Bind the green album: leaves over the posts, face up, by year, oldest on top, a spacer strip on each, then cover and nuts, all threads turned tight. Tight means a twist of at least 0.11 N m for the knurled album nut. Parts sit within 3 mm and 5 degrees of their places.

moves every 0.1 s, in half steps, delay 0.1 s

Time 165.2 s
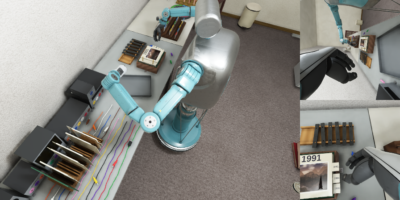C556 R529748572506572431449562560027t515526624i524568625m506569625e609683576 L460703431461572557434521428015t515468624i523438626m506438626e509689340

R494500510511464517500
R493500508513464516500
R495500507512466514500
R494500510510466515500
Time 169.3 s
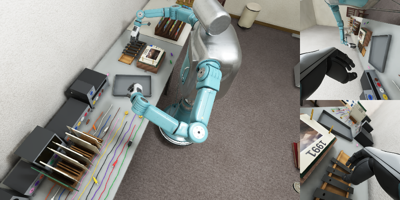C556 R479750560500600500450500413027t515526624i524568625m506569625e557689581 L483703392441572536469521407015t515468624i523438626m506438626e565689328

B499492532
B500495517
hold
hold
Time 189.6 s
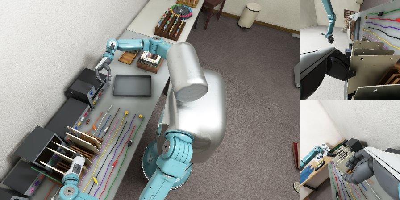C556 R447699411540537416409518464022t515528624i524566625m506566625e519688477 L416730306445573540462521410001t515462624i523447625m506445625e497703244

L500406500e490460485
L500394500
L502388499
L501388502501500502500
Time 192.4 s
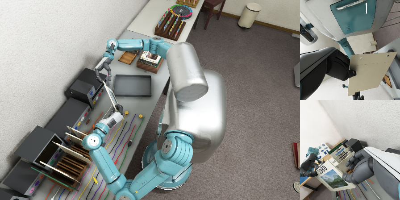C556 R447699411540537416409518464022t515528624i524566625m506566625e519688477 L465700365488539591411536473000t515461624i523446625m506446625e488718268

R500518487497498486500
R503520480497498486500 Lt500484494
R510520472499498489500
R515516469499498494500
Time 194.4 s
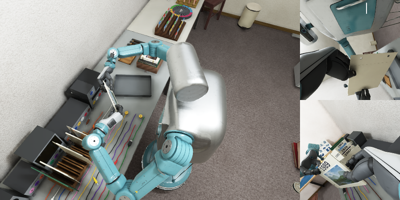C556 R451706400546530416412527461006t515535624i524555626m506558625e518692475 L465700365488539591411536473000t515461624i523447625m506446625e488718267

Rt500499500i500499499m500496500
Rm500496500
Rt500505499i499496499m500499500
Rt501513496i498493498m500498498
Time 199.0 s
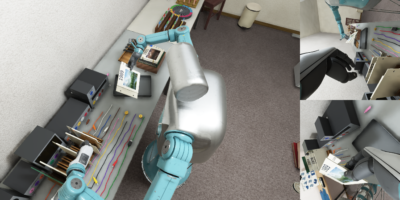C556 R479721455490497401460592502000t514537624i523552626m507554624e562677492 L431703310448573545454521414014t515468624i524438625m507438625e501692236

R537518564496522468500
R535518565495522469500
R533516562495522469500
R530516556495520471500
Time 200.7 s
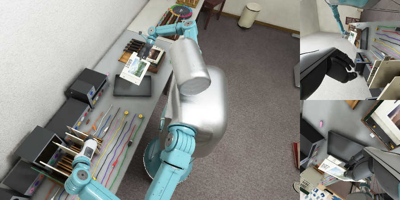C556 R496727488462502408501600502001t514537625i525550625m506554625e574671502 L435703319448572545454521414014t515468624i524438625m507438625e506691246

B487442500
B486439500
B485437499
B486438499
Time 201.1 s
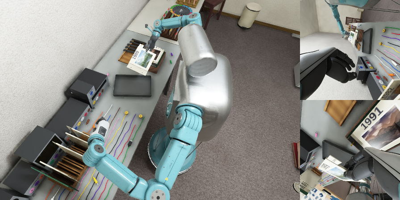C556 R507728512462502408501600502001t514537625i525550625m506554625e585671525 L446703343448572545454521414014t515468624i524438625m507438625e517692269

B486440499
B487444499
B489449500
Rt506518493 B491457500
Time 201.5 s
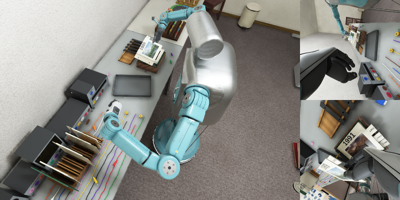C556 R520728538461502408501600502001t514537625i525550625m506554625e598671550 L458703369448572545454521414014t515468624i524438625m507438625e528692294

B492466499
B494476499
B497486500
hold
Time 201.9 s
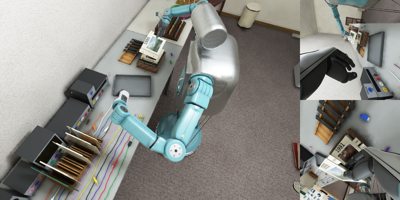C556 R527728553461502408501600502001t515537625i525551625m506554625e605671565 L466703384448573545454521414014t515468624i524438625m507438625e535692309

hold
hold
hold
hold
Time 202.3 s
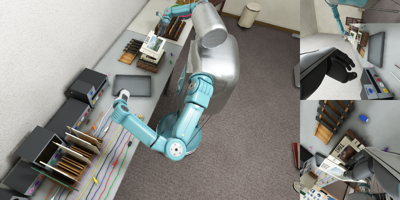C556 R527728553461502408501600502001t515537625i525551625m506554625e605671566 L466703384448572545454521414014t515468624i524438625m507438625e536692310

hold
hold
R500506500499500498500
R498514501497500495500
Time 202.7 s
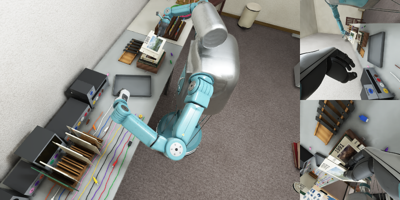C556 R527728553461502408501600502001t515537625i525551625m506554625e605671566 L466703385448572545454521414014t515468624i524438625m507438625e536692310

R496526502493500490500
R496534500492500489500
R496538502491502487500
R496536502491502487500
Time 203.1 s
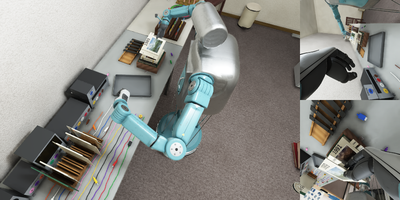C556 R527733554461501408507600498001t515537625i525551625m506554625e602675566 L466703385448572545454521414014t515468624i524438625m507438625e536692310

R496528502493500490500
R497518499495500496500i496489495m500495498
R498510501
R500504500499500498500
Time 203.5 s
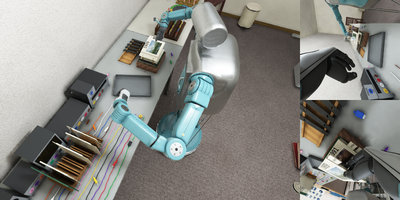C556 R526739554461499408513599493001t515537625i525550625m506554625e597680566 L466703385448573545454521414014t515468624i524438625m507438625e536692310

hold
hold
R500500500499498498500
R500502500499496498500
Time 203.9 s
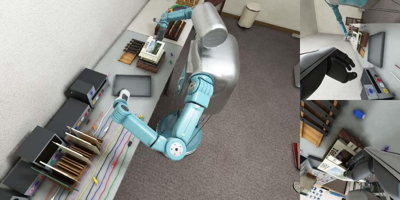C556 R526739554461499408514599492001t515537625i525550625m507554625e597681566 L466703385448572545454521414014t515468624i524438625m507438625e536692310

R500506500
R500508500
R500510500
R500510500
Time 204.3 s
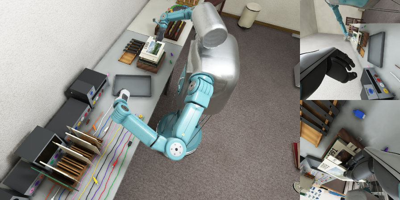C556 R526740554462499407515599492001t515537625i525550625m507554625e595682565 L466703385448572545454521414014t515468624i524438625m507438625e536692310

R500512500499498498500
R498512501499496498500
R500510500500502500500
R502508499501508502500
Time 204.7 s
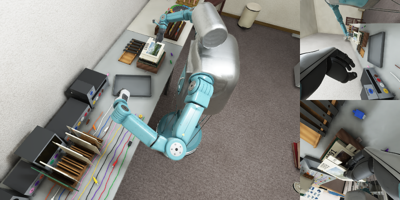C556 R526743554464499407516598492001t515537625i525550625m507554625e594684565 L466703385448572545454521414014t515468624i524438625m507438625e536692310

R502506499500502500500
R498506501498496501500
R498506501
R500506500500500500500
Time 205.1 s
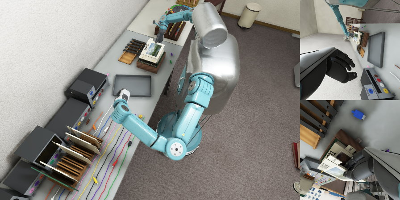C556 R526744554462498407516598492001t515537625i525550625m507554625e594685565 L466703385448572545454521414014t515468624i524438625m507438625e536692310

hold
hold
hold
R500500500508500498500
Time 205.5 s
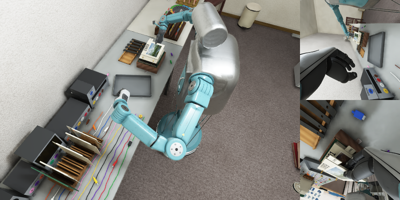C556 R526745554462499407516598492001t515537625i525550625m507554625e593685565 L466703385448572545454521414014t515468624i524438625m507438625e536692310

R500502500517500493500
R500504500526500488500
R500506500532500487500
R499508498536500487500
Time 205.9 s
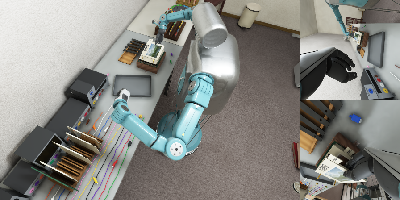C556 R526747554463514408522597506000t515537624i525550625m507554625e595682566 L466703385448572545454521414014t515468624i524438625m507438625e536692310

R499508498537500484500
R499506498537500484500
R499506498537500484500
R499506498534500486500
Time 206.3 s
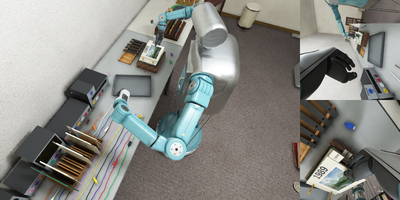C556 R526749554466542416532589532000t515538624i525551626m507555626e599677566 L466703385448572545454521414014t515468624i524438625m507438625e536692310

R499504498527500490500t505512496i496490496m499494497
R499502498515500494500t502504499i498496499m500498499
Rt500499501i500499500m500500499
R499502498502500499500t500498500i500500499m500500499
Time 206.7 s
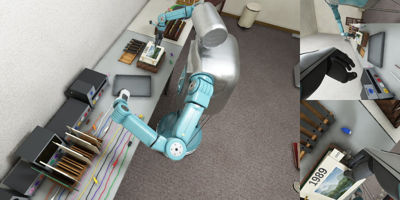C556 R526751554469557424537581545002t515538624i525554626m507557626e599676566 L466703385448572545454521414014t515468624i524438625m507438625e536692310

Rt500498500i500500499m500501499
Rt500498499i500504500m500502499
Rt500495500i501508501m500505500
Rt500495500i500508499m499504500
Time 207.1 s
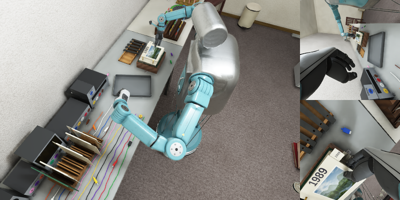C556 R526751554469557424537581546007t515535624i525556626m507559625e599676566 L466703385448572545454521414014t515468624i524438625m507438625e536692310

Rt500497501i499504499m499503500
Rt501500500i498501499
R501500502
R503500505t500501500m499499499
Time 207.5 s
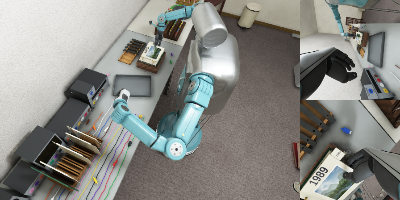C556 R526751554469557424537581546015t515532624i524561625m506563626e599676566 L466703385448572545454521414014t515468624i524438625m507438625e536692310

R506500511t500501500m499498499
R508498519m500498499
R509498525m500498500
R511500528
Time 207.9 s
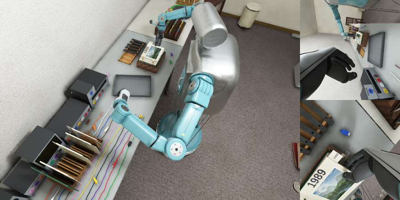C556 R527751557469557424537581546014t515533624i524561625m506562625e599676566 L466703385448572545454521414014t515468624i524438625m507438625e536692310

R512500526m500498500
R512500526m501500500
R512500526
R510496522
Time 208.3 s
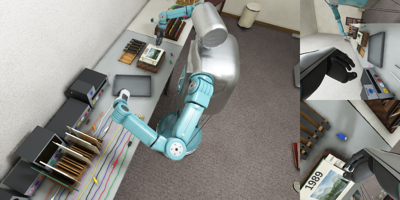C556 R529751562469557424537581546013t515533624i524561625m506561625e600675566 L466703385448572545454521414014t515468624i524438625m507438625e536692310

R507492517
R503490510
R500488504
hold
